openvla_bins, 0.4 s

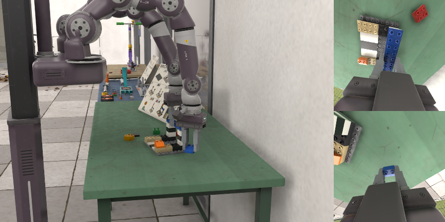R 84 126 1354, -1 98 22, 90 10 -42, 31. L 40 46 1554, 1 98 22, 94 -8 33, 31. Base. Camera 480, 0 -98 -22

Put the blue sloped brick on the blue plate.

128 128 128 128 128 128 3 128 135 129 128 128 128 0 128 128 128
